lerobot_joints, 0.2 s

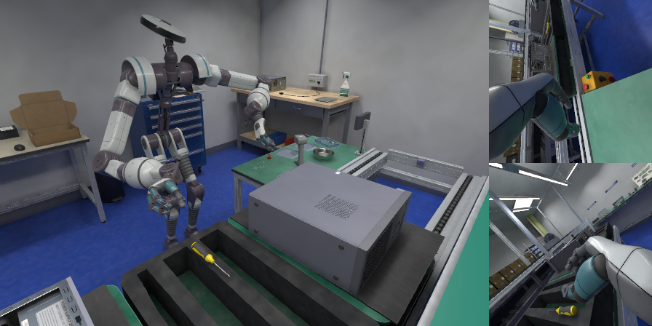R joints 38 35 -18 95 137 57 -29, 851 -474 985, 98 -3 -18, 1 -98 20, 34, tips 22 31 153, 33 85 155, 9 85 154. L joints 72 72 -73 130 23 -52 3, 624 295 931, 53 43 -73, -54 83 10, 24, tips 21 -27 153, 22 -89 155, 9 -54 93. Torso joints 495. Base. Camera 1582 -840 1496, -66 63 -41, 69 72 -1
{"right_j1.pos": 38.2, "right_j2.pos": 34.8, "right_j3.pos": -18.5, "right_j4.pos": 95.0, "right_j5.pos": 136.5, "right_j6.pos": 57.1, "right_j7.pos": -28.8, "right_grip.pos": 28, "right_thumb_x.pos": 21.7, "right_thumb_y.pos": 30.9, "right_thumb_z.pos": 153.2, "right_index_x.pos": 33.3, "right_index_y.pos": 84.8, "right_index_z.pos": 154.9, "right_middle_x.pos": 9.2, "right_middle_y.pos": 85.2, "right_middle_z.pos": 154.3, "left_j1.pos": 71.8, "left_j2.pos": 71.9, "left_j3.pos": -73.4, "left_j4.pos": 130.2, "left_j5.pos": 23.1, "left_j6.pos": -52.1, "left_j7.pos": 3.5, "left_grip.pos": 20, "left_thumb_x.pos": 21.3, "left_thumb_y.pos": -27.3, "left_thumb_z.pos": 153.3, "left_index_x.pos": 22.0, "left_index_y.pos": -88.8, "left_index_z.pos": 154.7, "left_middle_x.pos": 8.7, "left_middle_y.pos": -54.5, "left_middle_z.pos": 92.9, "t1.pos": 495.2, "forward.pos": 0.0, "left.pos": 0.0, "turn_left.pos": 0.0}

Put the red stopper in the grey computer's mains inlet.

{"right_j1.pos": 38.2, "right_j2.pos": 34.7, "right_j3.pos": -18.5, "right_j4.pos": 94.9, "right_j5.pos": 136.4, "right_j6.pos": 57.1, "right_j7.pos": -28.7, "right_grip.pos": 28, "right_thumb_x.pos": 21.8, "right_thumb_y.pos": 31.0, "right_thumb_z.pos": 153.2, "right_index_x.pos": 33.3, "right_index_y.pos": 84.8, "right_index_z.pos": 154.9, "right_middle_x.pos": 9.2, "right_middle_y.pos": 85.2, "right_middle_z.pos": 154.3, "left_j1.pos": 66.0, "left_j2.pos": 72.2, "left_j3.pos": -68.1, "left_j4.pos": 130.6, "left_j5.pos": 23.7, "left_j6.pos": -54.0, "left_j7.pos": 1.3, "left_grip.pos": 20, "left_thumb_x.pos": 21.5, "left_thumb_y.pos": -27.6, "left_thumb_z.pos": 153.4, "left_index_x.pos": 21.8, "left_index_y.pos": -88.7, "left_index_z.pos": 154.7, "left_middle_x.pos": 8.6, "left_middle_y.pos": -54.0, "left_middle_z.pos": 92.7, "t1.pos": 495.5, "forward.pos": 0.0, "left.pos": -0.1, "turn_left.pos": 0.0}
